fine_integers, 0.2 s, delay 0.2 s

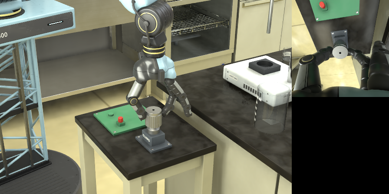R 747 124 100, 0 0 -100, 35 94 0, 42, tips 0 -34 175, 30 106 171, 0 31 177, -30 95 177. Camera 1684 -682 763, -69 57 -45, 64 77 -1
74724,12424,9984,-5630,-30891,54,4210,0,-3432,17542,3034,10630,17143,0,3107,17744,-3034,9472,17653

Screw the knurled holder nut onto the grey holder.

74795,12487,10068,-17634,-25968,139,2719,0,-2298,17253,3034,10811,17056,0,1535,17284,-3034,9519,17642
